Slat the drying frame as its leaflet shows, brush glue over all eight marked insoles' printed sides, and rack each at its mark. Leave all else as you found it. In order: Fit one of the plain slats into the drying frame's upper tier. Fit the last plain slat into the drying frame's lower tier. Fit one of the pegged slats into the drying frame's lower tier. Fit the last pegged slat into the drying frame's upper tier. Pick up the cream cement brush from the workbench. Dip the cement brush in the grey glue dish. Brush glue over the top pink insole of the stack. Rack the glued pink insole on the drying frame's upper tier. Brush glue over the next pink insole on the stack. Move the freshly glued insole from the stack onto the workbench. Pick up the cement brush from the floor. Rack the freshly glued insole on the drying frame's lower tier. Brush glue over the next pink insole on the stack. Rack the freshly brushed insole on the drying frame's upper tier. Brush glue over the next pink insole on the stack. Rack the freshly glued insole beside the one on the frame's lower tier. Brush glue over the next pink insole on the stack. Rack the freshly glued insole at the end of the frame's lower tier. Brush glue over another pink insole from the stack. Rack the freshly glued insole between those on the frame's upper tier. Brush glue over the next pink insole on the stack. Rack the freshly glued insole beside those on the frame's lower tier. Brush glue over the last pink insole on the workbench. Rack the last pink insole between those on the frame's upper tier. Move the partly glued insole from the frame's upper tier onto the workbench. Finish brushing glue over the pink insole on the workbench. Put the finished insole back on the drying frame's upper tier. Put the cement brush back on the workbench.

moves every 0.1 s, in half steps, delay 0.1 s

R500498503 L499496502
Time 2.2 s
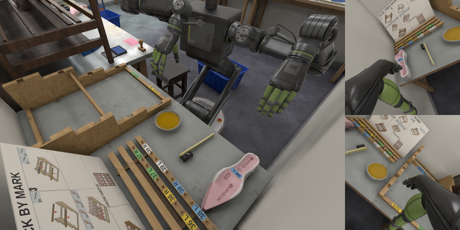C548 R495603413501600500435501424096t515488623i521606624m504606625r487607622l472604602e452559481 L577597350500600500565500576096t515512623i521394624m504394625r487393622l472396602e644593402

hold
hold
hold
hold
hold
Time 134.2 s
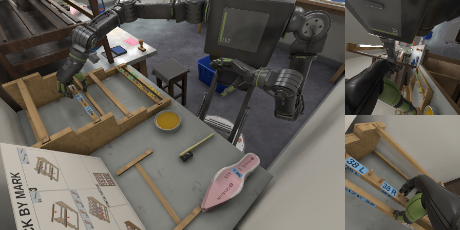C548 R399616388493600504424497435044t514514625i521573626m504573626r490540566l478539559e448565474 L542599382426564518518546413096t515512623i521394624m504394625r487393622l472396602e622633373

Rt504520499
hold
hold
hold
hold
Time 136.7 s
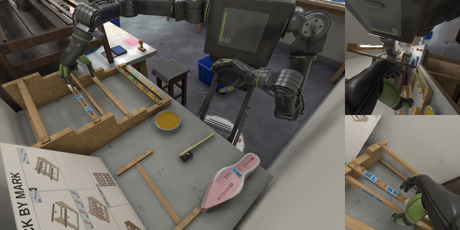C548 R415598390498600500425499433065t515506624i523586625m506586626r490540566l478539559e449561480 L542599382426564518518546413060t515491624i521416626m504415625r488415622l473413609e622633373

R568476517502470507500t500501500 Lt500489500i500512500m500512500r500512500l500512500
R552486516502466507500 Lt500490500i500512500m500512500r500512500l500511500
R539490516502464507500 Lt500491500i500506500m500511500r500511500l500509500
R531494516502464510500 Lt500492500i500506500m500505500r500505500l500505500
R525496517502464510500 Lt500497500m500503500r500503500l500504500
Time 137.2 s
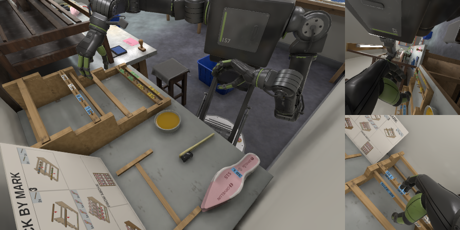C548 R428594394491600500450495414064t515507624i523586625m506586626r490540566l478539559e452560490 L542599382426564518518546413030t515476625i521430626m504432625r488432622l472429609e622633373

R521498516501464508500 Lt500501500i500502500
R519498514501464508500 Lt500495499i500504499m500503499
R517498514501464508500 Lt500499500i500501500m500501500
R517498514501466508500 Lt500495499i500503499
R517498514501466508500 Lt500501500i500499500
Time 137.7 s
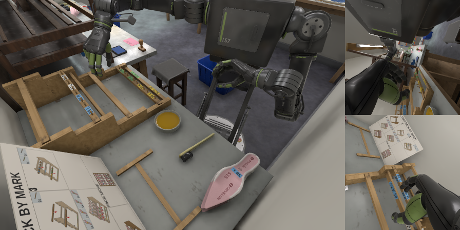C548 R432594398484599496482493402064t515507624i523586625m506586626r490540566l478539559e456559497 L542599382426564518518546413024t515473624i521434625m504434625r488432622l472431609e622633373

R517500514502464510500
R517500514502464510500
R517498514501466508500
R517498514499466510500e508504515
R517500514501464508500e505504512
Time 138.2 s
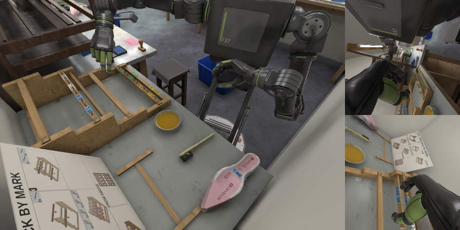C548 R436594402478597490517494402064t515507624i523586625m506586626r490540566l478539559e458559501 L542599382426564518518546413024t515473624i521434625m504433625r488432622l472431609e622634373

R517500514502464510500e505502510
R514498515502464510500e505500510
R515500516502466510500e503502508
R517500514501466508500e503502505
R517500514501464508500
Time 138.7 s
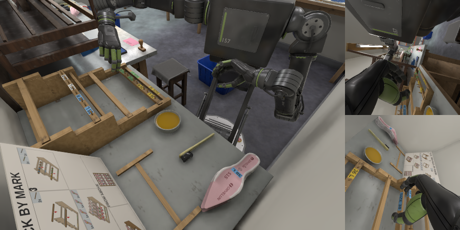C548 R440595406474595483549498413064t515507624i523586625m506586626r490540566l478539559e460559503 L542599382426564518518546413025t515473624i521434625m504433625r488432622l472431609e622634373

R514500515501468508500
R512500511502476507500
R509498505502484504500
R506498502500490503500
R503498503502494501500
